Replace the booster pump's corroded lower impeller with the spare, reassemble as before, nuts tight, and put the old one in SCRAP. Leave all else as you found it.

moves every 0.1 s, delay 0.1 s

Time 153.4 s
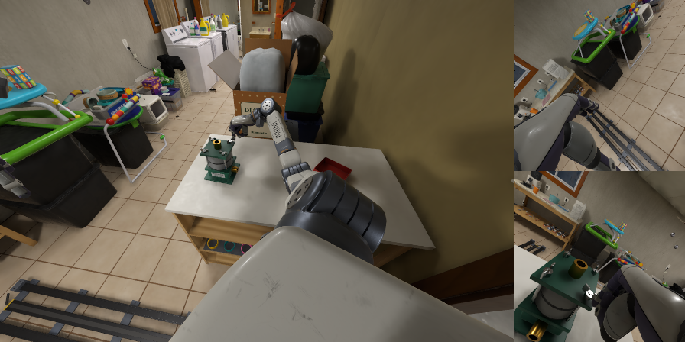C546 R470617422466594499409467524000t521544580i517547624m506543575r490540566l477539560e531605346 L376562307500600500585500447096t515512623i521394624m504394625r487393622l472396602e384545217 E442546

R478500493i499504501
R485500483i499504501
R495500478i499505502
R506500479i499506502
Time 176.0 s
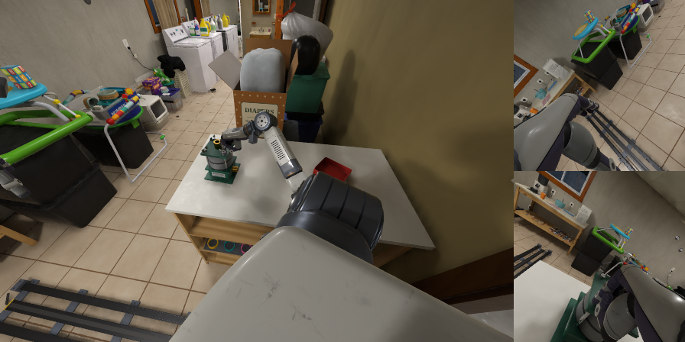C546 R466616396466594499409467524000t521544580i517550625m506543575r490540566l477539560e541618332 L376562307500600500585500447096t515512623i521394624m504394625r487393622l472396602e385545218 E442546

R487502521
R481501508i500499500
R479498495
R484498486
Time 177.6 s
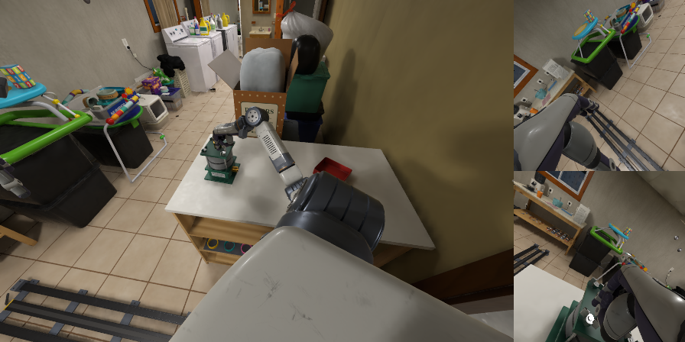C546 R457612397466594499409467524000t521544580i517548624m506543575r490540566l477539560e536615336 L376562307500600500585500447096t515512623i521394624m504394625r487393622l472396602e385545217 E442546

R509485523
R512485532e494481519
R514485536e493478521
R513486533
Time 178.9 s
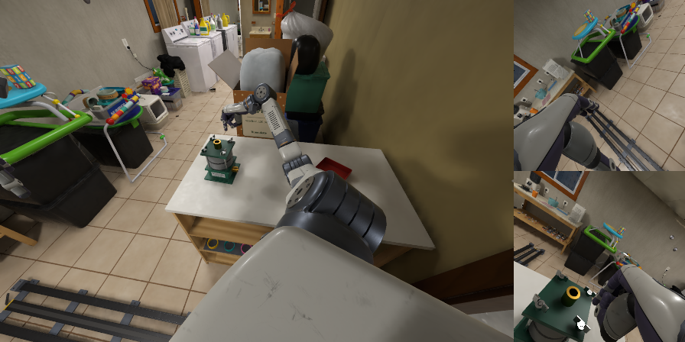C546 R465602417466594499409467524000t521544586i517554626m506543578r490540566l477539560e533601349 L376562307500600500585500447096t515512623i521394624m504394625r487393622l472396602e385545217 E442546

Rt495449532i504544497m500552542
Rt497456513i506529495m501554524
Rt499474500i505517496m501532506
Rm501515500
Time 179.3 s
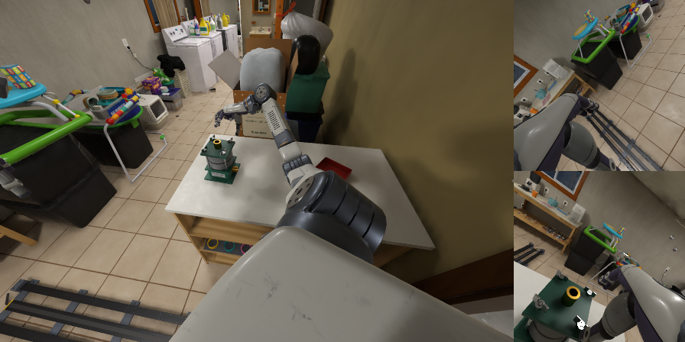C546 R465602417466594499409467524089t515494625i522599626m506598626r490540566l478539560e533601349 L376562307500600500585500447096t515512623i521394624m504394625r487393622l472396602e385545217 E442546

Rt500496499
R499500498500500499500t500507501i500494501m500493500
R497501489500502495500t500515501i500488501m500488500
R495503478500504489500t500514501i500488500m500488500
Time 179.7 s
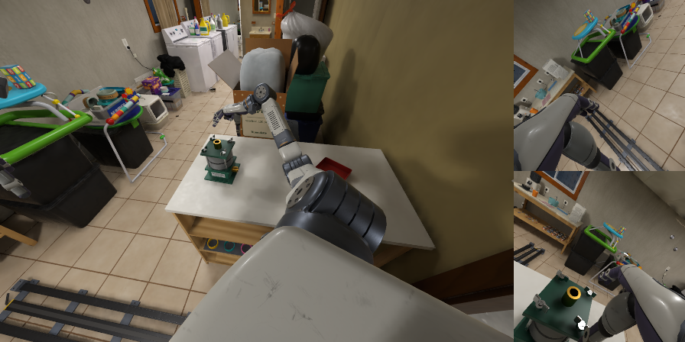C546 R465602417467594499408468524094t515491624i524600626m506600625r490540566l478539560e533601349 L376562307500600500585500447096t515512623i521394624m504394625r487393622l472396602e385545217 E442546

R493504470499505486500i500490499m500488500
R492504468499506485500i500489500m500488500
R492504470500506485500t499503498i500488500m500488500
R493505473500505486500t500509499i500488500m500488500
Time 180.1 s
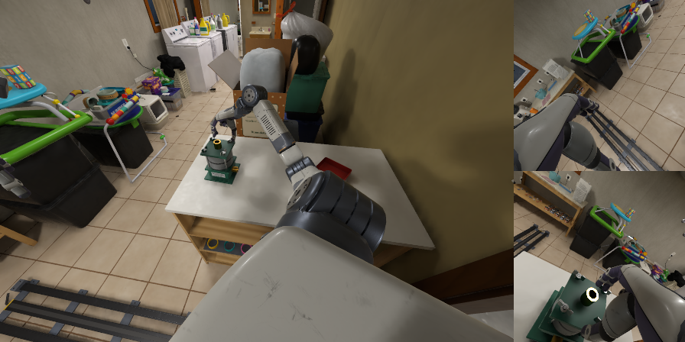C546 R462604404487599500406487532065t515504625i524585625m506584625r490540566l478539560e536603347 L376562307500600500585500447096t515512623i521394624m504394625r487393622l472396602e385545218 E442546

R495507480499503490500t500511500i500489500m500490500
R497508487499502494500t500512500i500495500m500495500
R498506493t500502500i500499500m500499500
R499502498t500509499i499494499m500494499r500500499l501500498
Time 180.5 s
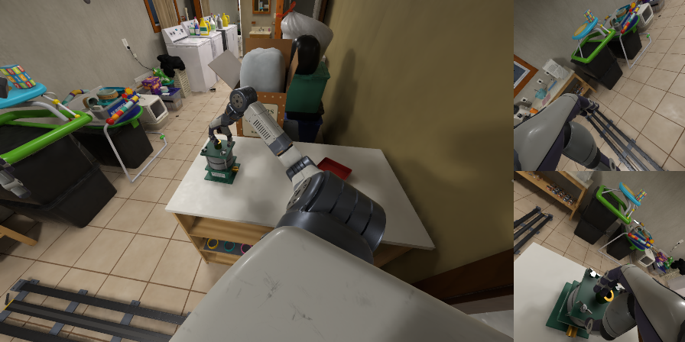C546 R461607397500600500407500536042t515517624i524573625m506573625r490540566l478539560e537602347 L376562307500600500585500447096t515512623i521394624m504394625r487393622l472396602e385545217 E442546

Rt500503500i500498500m500498500r500501500l501500499
Rt500504500r500500501
Rt501511498i500496499m500496499r500500499
Rt500501500i500501500m500501500r500500501
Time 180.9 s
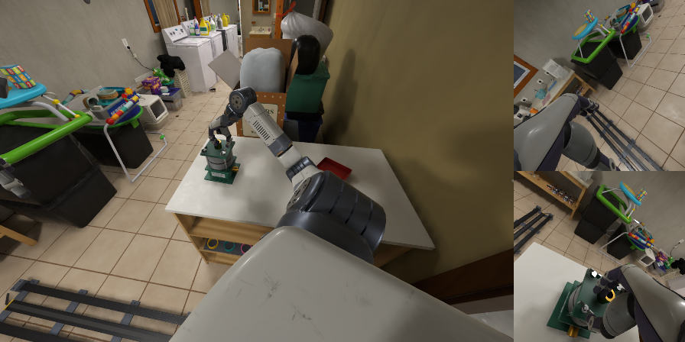C546 R461607396500600500407500536035t515521624i524571625m506571625r490540566l479539559e537603347 L376562307500600500585500447096t515512623i521394624m504394625r487393622l472396602e385545217 E442546

R500505500t500503500i500496500m500496500
R501515500t499501501m500497501r500500501
R501521500m500496500
R501520500500499500500t500503500i500496500m500495500
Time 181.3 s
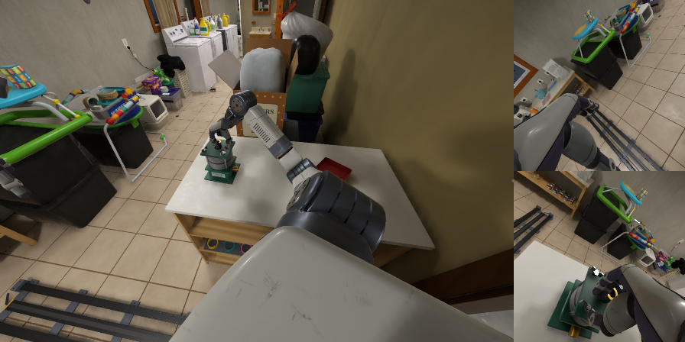C546 R461611396500600500407500536025t515526624i524566625m506566625r490540566l479539559e538604346 L376562307500600500585500447096t515512623i521394624m504394625r487393622l472396602e385545217 E442546

R500516500t500504500i500496500m500495500
R500513500t500504500i500496500m500495500
R500509500t500504500i500496500m500495500
Rt500504500i500496500m500495500
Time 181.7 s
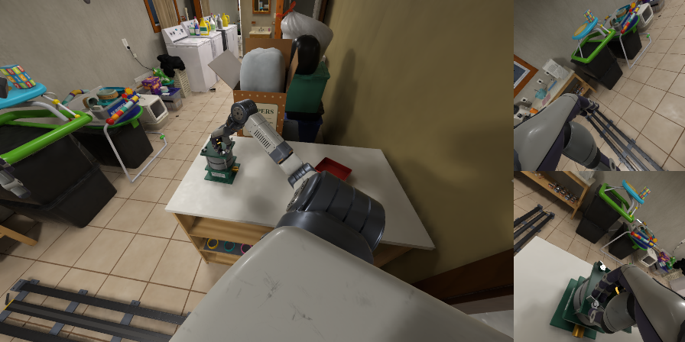C546 R461617396500600500407500536016t515531624i524562625m506561625r490540566l479539559e539607343 L376562307500600500585500447096t515512623i521394624m504394625r487393622l472396602e385545217 E442546

Rt500504500i500496500m500495500
Rt500499500i500496500m500495500
Rt500503499i500499500m500498499
Rt501511497i499497499m500497498r500500498l500501499
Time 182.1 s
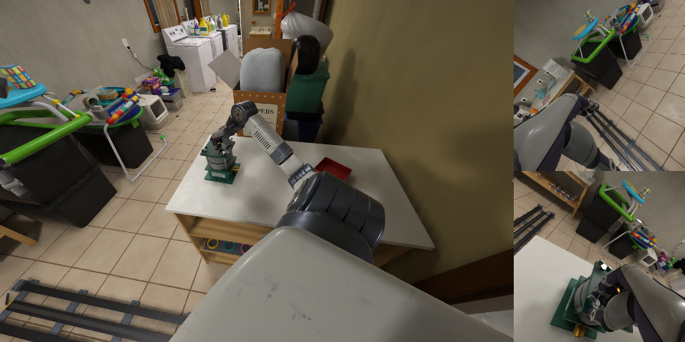C546 R461618396500600500407500536011t515531625i524558626m506556626r490540566l479539559e539607343 L376562307500600500585500447096t515512623i521394624m504394625r487393622l472396602e385545217 E442546

Rt501518494i499495497m500494496r500500497l501500497
Rt501517494i499493497r500500497l501500497
Rt501517494i499492497m499492496r500500497l501500497
Rt501516495r500500497
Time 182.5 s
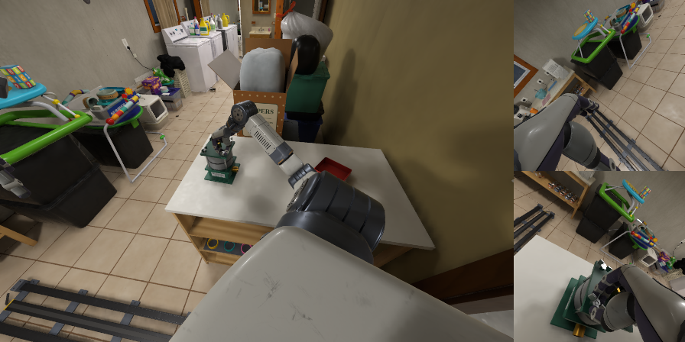C546 R461618396500600500407500536008t516535624i524558625m507556625r490540563l479539556e539607343 L376562307500600500585500447096t515512623i521394624m504394625r487393622l472396602e384545217 E442546

Rr500500497l500500498
Rr500500497l500500498
hold
R500500500500496500500r500501497l500501498
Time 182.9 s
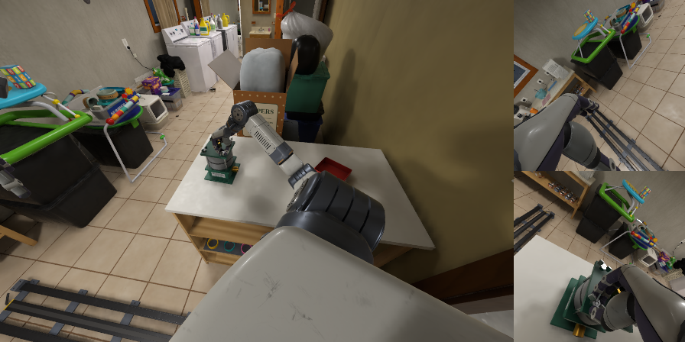C546 R461618396500600500407500536007t515534624i524558625m506556625r490540560l479539554e539607343 L376562307500600500585500447096t515512623i521394624m504394625r487393622l472396602e384545217 E442546

R499499500500492500500
R499499500500488500500
R500498500500485500500
R500497500500483500500m500493497r500501499l500501499
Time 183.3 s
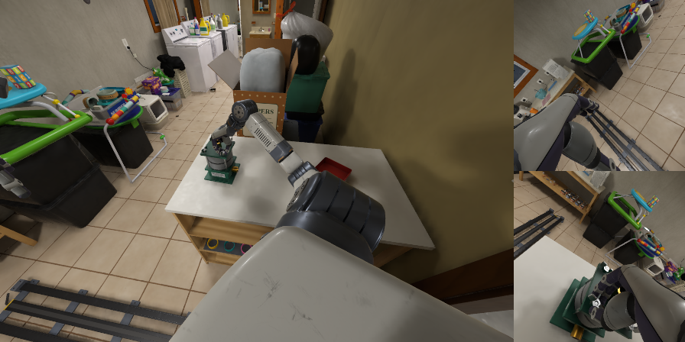C546 R461618396500600500403500523007t515534624i524558625m506555625r490541557l479540552e539606344 L376562307500600500585500447096t515512623i521394624m504394625r487393622l472396602e384545217 E442546

R500496500500483500500
R500494500500484500500
R500491500500487500500r499501499l500501500
R501485498500492500500
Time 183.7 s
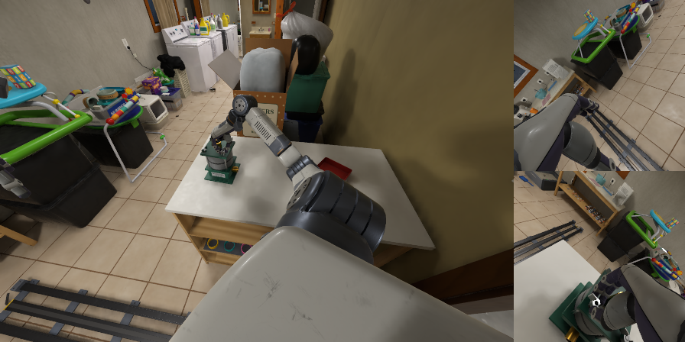C546 R461615396500600500400500499007t515534624i524558625m506556625r490542556l478541551e537602348 L376562307500600500585500447096t515512623i521394624m504394625r487393622l472396602e385545217 E442546

R503481494500498500500e498496503
R507487483499503500500
R511499472499506500500
R515513464500507500500
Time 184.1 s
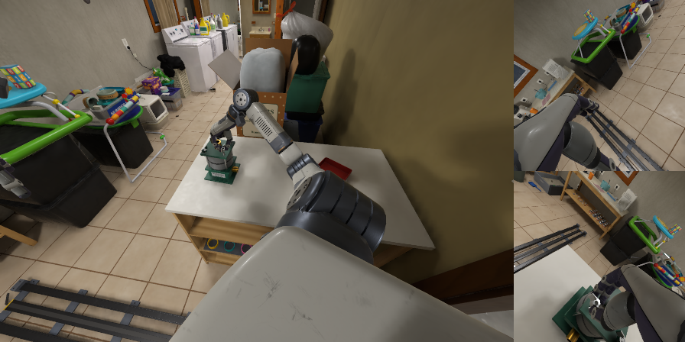C546 R463610391500600500400500498007t515534624i524558625m506556625r490542556l478542551e538601348 L376562307500600500585500447096t515512623i521394624m504394625r487393622l472396602e385545217 E442546

R517524461500508500500
R517532461500508500500
R515536465500508500500
R513540468499507499500
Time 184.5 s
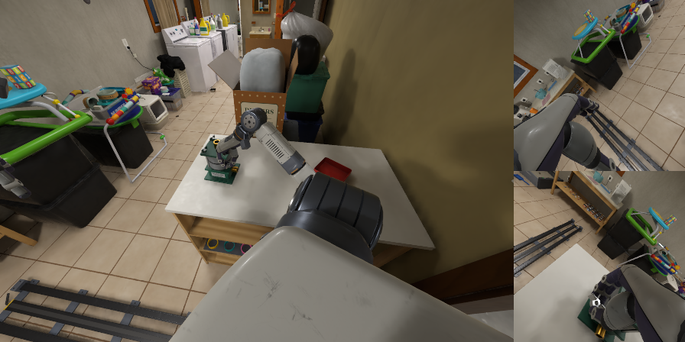C546 R470620376500600501400500509007t515534624i524558625m506556625r490542556l478542551e549611336 L376562307500600500585500447096t515512623i521394624m504394625r487393622l472396602e384545217 E442546

R512542470499506499500e517523456
R512544471500505500500e515521454
R512544473500505500500e515517454
R511544474500505500500
